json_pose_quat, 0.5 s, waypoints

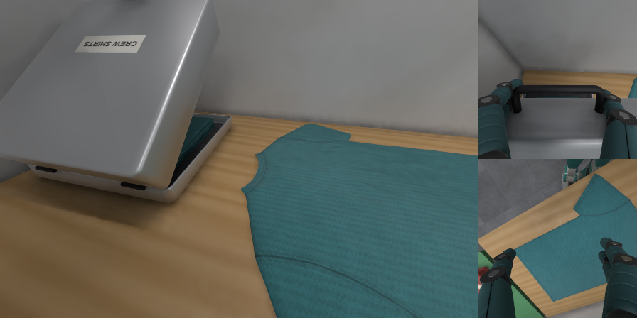R 383 -214 307, 0 0 -100, 0 100 0, 126, tips 0 -75 146, 12 74 147, -12 74 147. L 498 635 348, 60 30 -74, 41 -91 -3, 122, tips 0 74 145, 12 -62 147, -12 -67 146. Base. Head 40 33. Camera 176 58 265, 64 54 -55, 64 -77 0
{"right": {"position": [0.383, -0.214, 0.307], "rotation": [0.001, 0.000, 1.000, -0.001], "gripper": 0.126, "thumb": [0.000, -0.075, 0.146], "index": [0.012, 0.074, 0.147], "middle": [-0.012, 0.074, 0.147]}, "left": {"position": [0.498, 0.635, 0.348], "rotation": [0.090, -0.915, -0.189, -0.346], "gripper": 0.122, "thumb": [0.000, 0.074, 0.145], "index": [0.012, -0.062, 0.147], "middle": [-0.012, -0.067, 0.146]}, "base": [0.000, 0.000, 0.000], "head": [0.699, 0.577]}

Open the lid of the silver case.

{"right": {"position": [0.382, -0.215, 0.306], "rotation": [0.002, 0.000, 1.000, 0.000]}, "left": {"position": [0.559, 0.594, 0.348], "rotation": [0.079, -0.922, -0.145, -0.351], "gripper": 0.106, "thumb": [0.000, 0.042, 0.152], "index": [0.012, -0.036, 0.149], "middle": [-0.012, -0.032, 0.150]}, "base": [0.003, -0.018, 0.095], "head": [0.698, 0.577]}
